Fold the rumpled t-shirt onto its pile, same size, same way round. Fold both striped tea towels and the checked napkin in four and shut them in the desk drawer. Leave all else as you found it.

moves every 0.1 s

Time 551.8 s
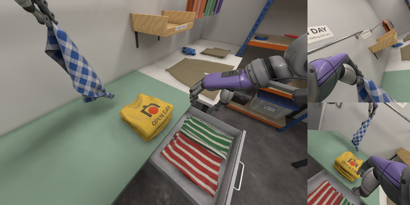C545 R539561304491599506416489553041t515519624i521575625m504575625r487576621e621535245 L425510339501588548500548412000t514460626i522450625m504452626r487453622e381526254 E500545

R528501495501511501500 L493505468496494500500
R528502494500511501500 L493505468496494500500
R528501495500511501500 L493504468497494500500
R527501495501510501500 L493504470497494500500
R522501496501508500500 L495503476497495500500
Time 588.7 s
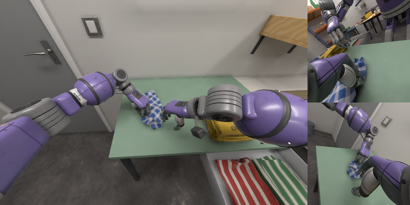C545 R516589305496600504431495573041t515519624i521575625m504575625r487576621e606554265 L484608331511599494414512550000t514464624i522451625m504453625r487453622e423557287 E500545

L498489500500498501500i497522489e493492499
L497484500500497501500
L497482501500495501500i497518490m499512492
L497483500500493501500t507472485
L496482501501491501500
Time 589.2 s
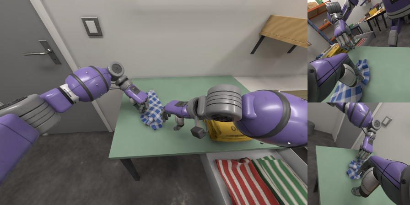C545 R516589305496600504431495573041t515519624i521575625m504575625r487576621e606554265 L482600331509600495410510542000t512454622i521456623m503451626r487453622e418554286 E500545

L495482501500491500500t505489496i499504498m501504496r500496500
L495482501500491500500m502503497
L495482501500491500500t505488495i499505497
L495483501500491500500t507476487i498514492m502509494
L495484501500491500500t505484492i499510495m501507496
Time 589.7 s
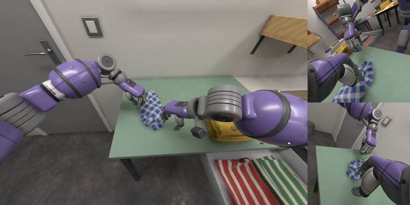C545 R516589305496600504431495573041t515519624i521575625m504575625r487576621e606554265 L480590332509600497404509526000t512453621i521454624m504449626r487449622e412550283 E500545

L496487501500493501500t504493497i500504499m500505498
L496490501500494501500t502503500i500498501m500502499e492492497
L498495500t501506501i499497501m500501499
hold
Lm500501500
Li501496501
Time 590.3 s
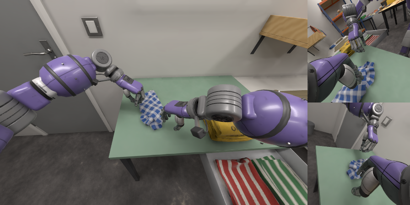C545 R516590305496600504431495573041t515519624i521575625m504575625r487576621e606554265 L478587332508600498402509520000t512458622i522454624m503449626r487449622e408548282 E500545

Lt502501500i502494502m500501500
Lt501506502i502489503m500503497r500500499
Lt500522504i501470505m501510484r502508491
Lt499536504i499456502m502512465r503517472
Lt500548499i497452498m501505457r503513455
Lt502537497i496464495m501498469r501503458
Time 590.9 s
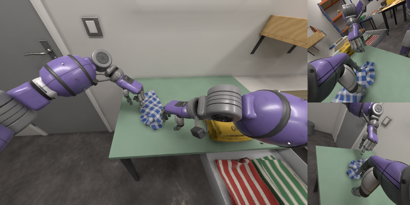C545 R516590305496600504431495573041t515519624i521575625m504575625r487576621e606554265 L478587332508600498402509520038t512491626i522415629m505462592r490466593e408548282 E500545

Lt502521497i496478495m501495483
Lt502508498i496490497
Lt501502499r500498497
Li498499499r500498497
Lt500493502i498502501
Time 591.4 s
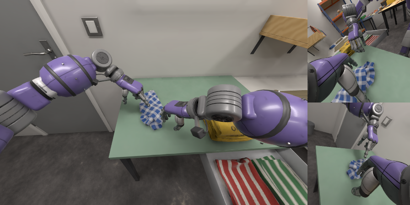C545 R516590305496600504431495573041t515519624i521575625m504575625r487576621e606554265 L478587332508600498402509520072t514513623i517394624m506457575r490461567e408548282 E500545

L500501500t501487502i499508502
L501502500500499500500t501482502i499513502
L502504500t501487500i500516501
L502505500500499501500t500490500i500512500
L502505500500498501500t500490500i500510500
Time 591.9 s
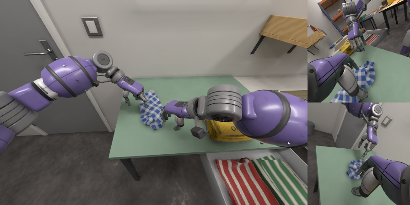C545 R516590305496600504431495573041t515519624i521575625m504575625r487576621e606554265 L479588332508600498402508519046t515495625i515410626m506457575r490460566e409548282 E500545

L501505499t500486500i500511500
L501506499500498500500t500488500i500511500
L501506499500498500500t500491500i500511500
L502505500500498501500t500498499i500505499m501500499
L502505500t501486497i501515497m501500497r500499498
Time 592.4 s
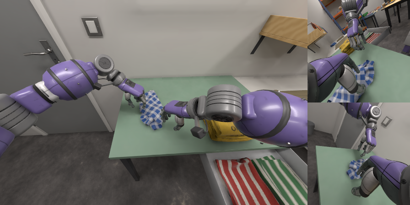C545 R516590305496600504431495573041t515519624i521575625m504575625r487576621e606554265 L480591331507600498401507515022t515479625i516426626m506457574r490460566e408550282 E500545

L502505500501499501500t500498500i500503500m500499500r499500500
L502506499501498501500t500492499i500509499m500500499r500500499
L502506499500498500500t499505501i499495501m500500502r500500501
L502506500500498500500m500500501r500500501
L502505500500498501500
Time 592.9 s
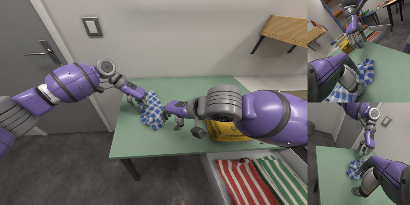C545 R516590305496600504431495573041t515519624i521575625m504575625r487576621e606554265 L481594331506600499401506512014t515474624i515433625m506457574r490460565e408551281 E500545

L502505499
L502505499500498500500
L502505500500498500500
L501505500500498501500
L502506499
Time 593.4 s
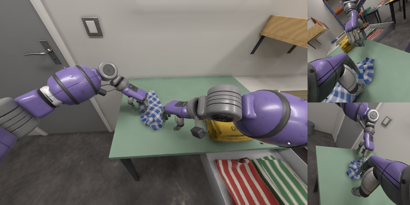C545 R516590305496600504431495573041t515519624i521575625m504575625r487576621e606554265 L482597331505600499400505509019t515477624i515429625m506456574r490460566e408552281 E500545

L502506499500499501500
L502505500500498500500
L501504500
L500503500
L500502500
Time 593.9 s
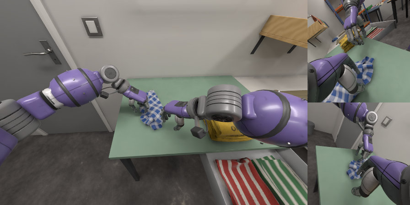C545 R516590305496600504431495573041t515519624i521575625m504575625r487576621e606554265 L482599331504600499400505506019t515477624i515429625m506456574r490460566e408553281 E500545

hold
hold
hold
L501502500500501501500
L502505500500503500500
L503508500500506500500
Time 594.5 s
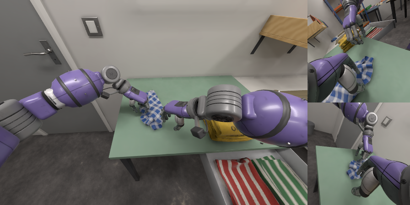C545 R516590305496600504431495573041t515519624i521575625m504575625r487576621e606554265 L483600331504600499400504508019t515477624i515429625m506456574r490460566e409553281 E500545

L503510499500508499500
L502511499500508499500
L501512499500506500500e506502503
L501512500
L500511501501501500500
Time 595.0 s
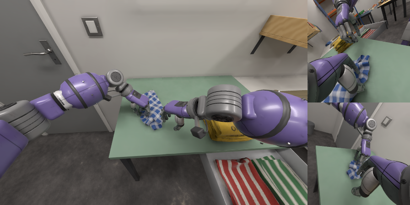C545 R516590305496600504431495573041t515519624i521575625m504575625r487576621e606554265 L484606331504600499402505519019t515477624i515429625m506456574r490460566e413555282 E500545

L500509500
L500506500
L500504500
hold
hold
L500502500t501495500i500503500
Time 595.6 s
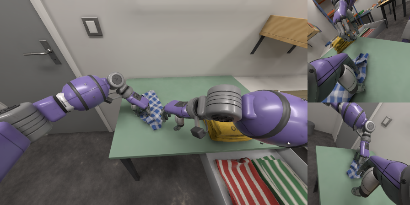C545 R516590305496600504431495573041t515519624i521575625m504575625r487576621e606554265 L484609331505600500402505520019t515477624i515429625m506456574r490460566e413557282 E500545

L501502500t500495500
L502502499499500500500
L502502499t500496500i500503500
L502502499t500496500i500503500
L503502499500500500500
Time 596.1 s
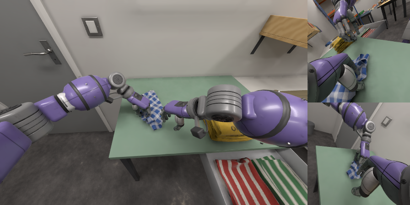C545 R516590305496600504431495573041t515519624i521575625m504575625r487576621e606554265 L485609331505600499402505520010t515471624i515434625m506456574r490460566e414557282 E500545

L503502499500500499500t500496500i500503500
L502502499t500496500i500502501
L502502499t500496500i500502501
L503503499500500499500t500496500i500503501
L503503499499500498500t500496500i500504500
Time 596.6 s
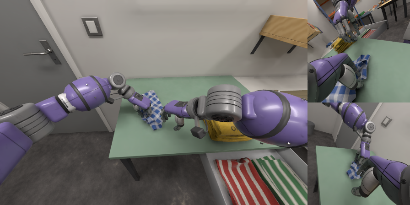C545 R516590305496600504431495573041t515519624i521575625m504575625r487576621e606554265 L486609330507600499402508520003t515466624i516440625m506456574r490460566e414558282 E500545

Lt500496500i500504500
L501503499t500495500i501504500
L501503499500500499500t500495500i501504500
Lt500495500i501504500
Lt500495500i500504500
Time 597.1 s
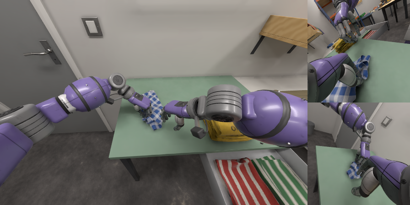C545 R516590305496600504431495573041t515519624i521575625m504575625r487576621e606554265 L487608330509600499402510520000t515461625i517445626m506456574r490460566e414558282 E500545

Lt500494500i500504500
Lt500493499i501505499
L500503500t500493499i501506499
Lt500496498i500503499
Lt501483494i502516494m500500499r500500498
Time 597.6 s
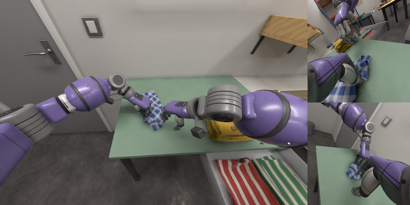C545 R516590305496600504431495573041t515519624i521575625m504575625r487576621e606554265 L487608330509600499402509520000t515460626i516446626m506456574r490460566e414558282 E500545

L499501500t503468487i506530486m500500497r500500497
L498497500t505458479i508537478
L496492500500499500500m500500497r500500497
L495488500500498500500t505458479m500500497r500500497
L495487499500498500500m500500497
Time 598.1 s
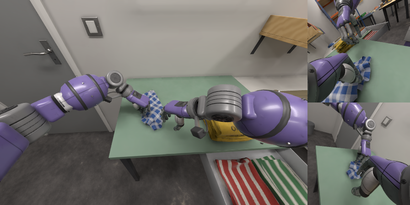C545 R516589305496600504431495573041t515519624i521575625m504575625r487576621e606554265 L485605330509600499402509518000t508452623i518458622m506456570r490460561e412557282 E500545

L496487499500498500500i507532480m500500497r500500497
L496487500500498500500t511469484i505520486m500500497
L495487500t511470484m500500497r500499497
L496489500500499500500t507509502i498488505m500502499r500499500
L497492500m500503502r500500503
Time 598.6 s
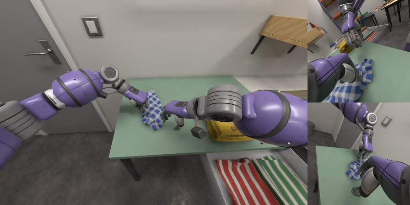C545 R516590305496600504431495573041t515519624i521575625m504575625r487576621e606554265 L483598330509600499402509515000t508450622i519459622m506455568r490459559e409554281 E500545

Lm500503503r500501505
L499499500t507506503i499491503m500501498r500499500
L500500500t506506503m501500500r500500501
Lt507498501i501497501m500500501r500500501e499496501
Lt506501501i500495502m500500501r500500501
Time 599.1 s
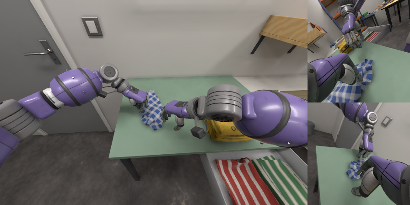C545 R516590305496600504431495573041t515519624i521575625m504575625r487576621e606554265 L483598330509600499402509515000t508452622i519458622m507456569r490459562e409553281 E500545

Lr500500499
L499500500499499500500i501494502m500500499
R499499502500498499500 L495497501500498500500t504510502i500487504m500500501r500500501
R498499504500497499500 L490494503500497500500t503523503i501472506m500500502r500500503
R497498507500495500500 L484491505500496501500t500536503i500465505r500501505
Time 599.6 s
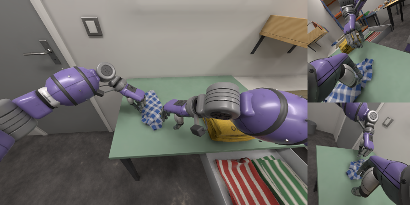C545 R515589306497600504430495571041t515519624i521575625m504575625r487576621e605553265 L481597330509600499401509512000t509458623i520448625m506456570r490459563e407552280 E500545

R496498510500494500500 L480488507500494501500t503528501i499471501m500500504
R495498512499493499500 L477487509500493501500t503517499i498485498
R493499513499492499500 L477488510500493500500i497494498
R491499515500491499500 L478489512500492500500
R490499517500490499500 L478490514500491501500t501501500i498499500
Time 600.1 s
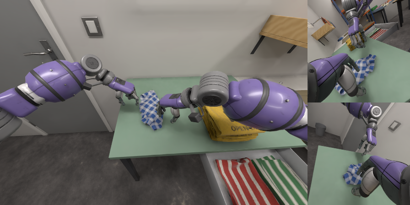C545 R512588313498600502419497559041t515519624i521575625m504575625r487576621e602553270 L468590336508600500400508498034t513487624i517420625m506456574r490460566e402549277 E500545

R487501519500487499500 L478491515500491501500
R485502521500485499500 L479492516500492500500
R483503522499486499500 L480493516500493500500t502499500i499501500
R482504521499486499500 L482494516500493500500
R482506520500487499500 L483495516500493500500e500492502
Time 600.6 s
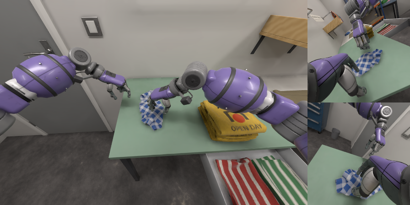C545 R503590324499600500407499537041t515519624i521575625m504575625r487576621e591553279 L458586344508600501402508484034t515487624i515420625m506456574r490460566e400546277 E500545

R482507520500488499500 L485495516500493500500
R482506519500489499500 L487496515500494501500
R481507519500489499500 L488497515500494501500
R481507519501489499500 L489497514500494500500
R481508519501490500500 L491497514501495500500
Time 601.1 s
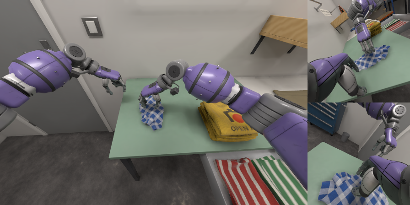C545 R493594335501600500401501516041t515519624i521575625m504575625r487576621e576554288 L451584352507600501404507473034t515487624i515420625m506456574r490460566e402544278 E500545

R480508519500491500500 L492498514501495500500
R480508519500491499500 L493499514500495500500
R481508518500491499500 L494499514500495500500
R482508517500491499500 L495499514500496500500
R485507514500493499500 L496499511500496500500
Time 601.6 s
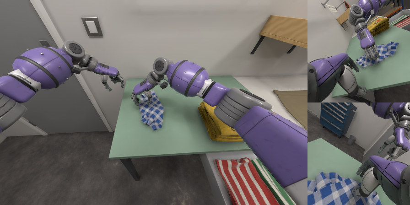C545 R483598344502600499400502500041t515519624i521575625m504575625r487576621e557553293 L447584360507600502407508465034t515487624i515420625m506456574r490460566e406543282 E500545

R489505510501495500500 L498500508
R494502505501498500500 L499500504
hold
hold
hold
R500501500 Lt500501501i500498501m500500501
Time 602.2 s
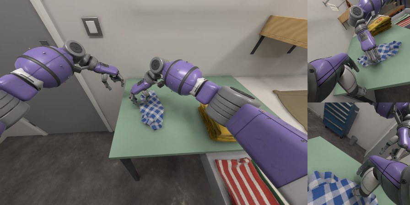C545 R481599346503600500400503497041t515519624i521575625m504575625r487576621e551552294 L447583361507600502407508464034t515487624i515420625m506456574r490460566e407543283 E500545

Lt500506501i501492501m499500511r500501505
Lt500515501i503487501m499491531r499498526
L500500500500499500500t500521499i505480499m498463547r498471551
Lt500520498i504483498m499440538r498443549
Lm499447519r499442529
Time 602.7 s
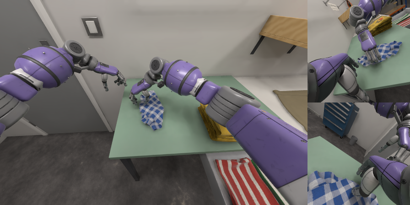C545 R481599346503600500400503497041t515519624i521575625m504575625r487576621e551552294 L447584361507600502407508463080t515507624i519399626m505425623r488437617e407543283 E500545

Li502495499r499458505
Lm500490499r500484498
Li501499500r500491498
R500501500
R500504500
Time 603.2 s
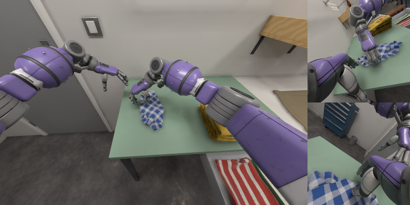C545 R481599346503600500400503497041t515519624i521575625m504575625r487576621e551552294 L447584361507600502407508463096t515512623i521395624m504394625r488394621e407543283 E500545

R500509500
R500513501
R500514501e499503499
R500515501
R501513501
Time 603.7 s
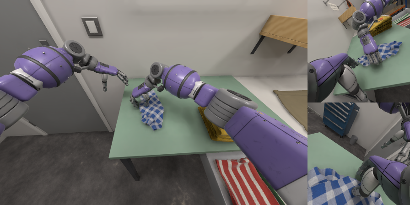C545 R481606346503600500400503497041t515519624i521575625m504575625r487576621e550554293 L447583361507600502407508463096t515512623i521394624m504394625r488393621e407543283 E500545

R500511500500500501500
R500507500
hold
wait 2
R501500500t500506500i500495500m500495500r500495500
R502500500
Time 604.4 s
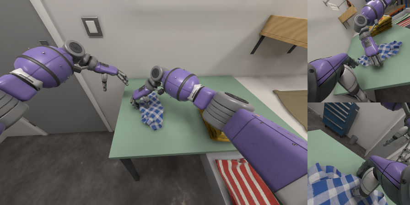C545 R481609346502600500400502497039t515520624i521574625m504574625r487575621e550556293 L447583361507600502407508463096t515512623i521394624m504394625r488393621e407542283 E500545

R503500500i500495500m500495500
R503500500t500504500i500495500m500495500r500496500
R503500500t500504500i500495500m500495500r500496500
R503500500i500495500m500495500r500496500
R503500500500500499500t500504500i500494500m500495500r500496500
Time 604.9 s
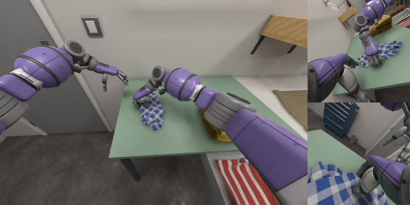C545 R483609346502600500400502497025t515526624i521566626m504567625r487568621e551556293 L447583361507600502407508463096t515512623i521394624m504394625r488393621e407542283 E500545

Rt500504500i500495500m500495500r500496500
R502500500500500498500t500504500i500494500m500495500r500496500
R503500500t500504500i500494500m500495500r500496500
R502500500500500498500t500504500i500494500m500495500r500496500
R502500501500500498500t500504500i500494500m500495500r500496500
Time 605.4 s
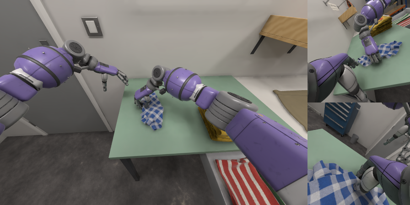C545 R484609346504600500400504497011t515532624i521558626m504559626r487562621e551555293 L447583361507600502407508463096t515512623i521394624m504394625r488393621e407542283 E500545

R502500500500500497500t500505500i500494500m500495500r500495500
R502500500500500496500t500505500i500493499m500494500r500495500
Rt500505500i500493498m500494500r500495500
R501500500500500498500t500505500m500494500r500495500
Rt500507499m500494499r500495500
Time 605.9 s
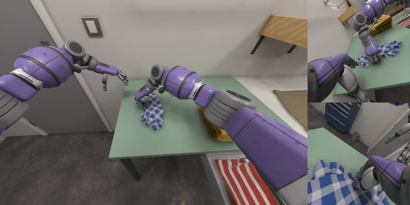C545 R485608346510600500401510497000t515536625i521551626m504551627r487554621e550554293 L447583361507600502407508463096t515512623i521394624m504394625r488393621e407542283 E500545

R500501500t500510497i499494498m500496498r500493500
Rt502524490i498485494m501492495
Rt504535483i497478490m501489493
Rt505538480i497477488m501488493
Rt505537481
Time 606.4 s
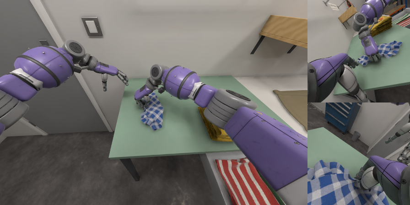C545 R485609346510599500401510497000t515538625i522551626m504551626r487547621e550554293 L447583361507600502407508463096t515512623i521394624m504394625r488393621e407542283 E500545

hold
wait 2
Rt504534482
R501498500
R502495500500501501500
R503491500
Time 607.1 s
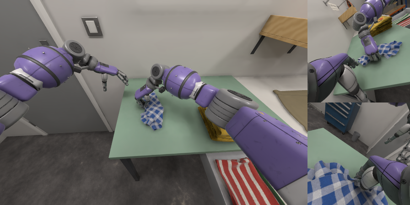C545 R486607346509600500400509498000t515540624i522552626m503550626r487547621e551554293 L447583361507600502407508463096t515512623i521394624m504394625r488393621e407542283 E500545

R505488500500501502500
R505485501500501502500
R506484501500501503500
R506485501500501502500
R506485500499502502500
